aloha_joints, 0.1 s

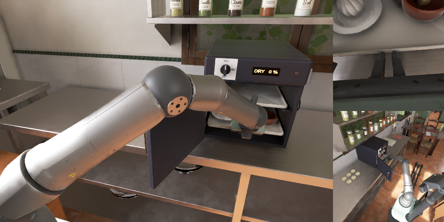R joints 57 55 18 70 40 31 -81, 647 -471 100, 72 1 -69, 1 -100 -1, 13. Torso joints 541. Base. Camera -129 -383 570, 85 26 -46, 29 -96 -2
[0.993, 0.967, 0.322, 1.218, 0.698, 0.541, -1.410, 0.12, 0.541, 0.000, 0.000, 0.000]

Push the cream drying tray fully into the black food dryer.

[0.959, 1.003, 0.311, 1.149, 0.689, 0.550, -1.380, 0.12, 0.541, 0.000, 0.000, 0.000]
